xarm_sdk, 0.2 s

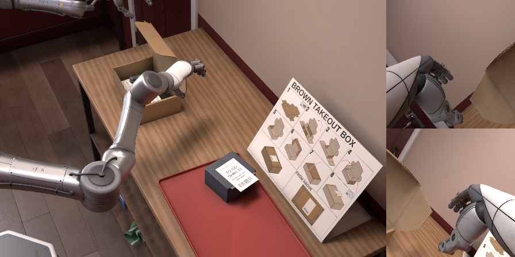R 826 -81 230, 47 22 -85, 78 36 52, 75, tips 11 5 134, 25 97 136, 7 97 135, -11 97 131. L 832 371 251, 58 -17 -79, -76 22 -61, 75, tips 11 -5 134, 25 -96 135, 6 -96 135, -11 -98 131. Base. Camera 278 -1297 1333, 30 65 -70, 90 -43 -1
right.set_servo_cartesian([826.0, -80.6, 229.7, 148.7, -0.1, 114.7])
right.set_gripper_position(618)
right.move_thumb(11.2, 5.3, 134.0)
right.move_index(24.7, 97.0, 135.7)
right.move_middle(6.5, 96.9, 135.2)
right.move_ring(-11.0, 97.1, 131.3)
left.set_servo_cartesian([832.1, 370.8, 251.1, -142.5, -0.2, -106.1])
left.set_gripper_position(616)
left.move_thumb(11.1, -4.8, 134.3)
left.move_index(24.9, -96.2, 135.4)
left.move_middle(6.5, -96.3, 135.1)
left.move_ring(-11.0, -97.5, 131.2)
base.move(0.0, 0.0, 0.0)

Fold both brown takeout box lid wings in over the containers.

right.set_servo_cartesian([872.6, -52.0, 220.2, 144.4, 0.0, 109.0])
right.set_gripper_position(621)
right.move_thumb(11.6, 5.0, 134.0)
right.move_index(24.7, 96.8, 135.2)
right.move_middle(6.5, 97.0, 135.1)
right.move_ring(-11.0, 97.5, 131.3)
left.set_servo_cartesian([874.2, 366.6, 220.5, -143.7, 0.0, -107.6])
left.set_gripper_position(615)
left.move_thumb(10.7, -4.8, 134.2)
left.move_index(24.8, -95.6, 135.4)
left.move_middle(6.5, -95.7, 135.0)
left.move_ring(-11.0, -97.7, 131.2)
base.move(-0.1, 0.0, 0.0)
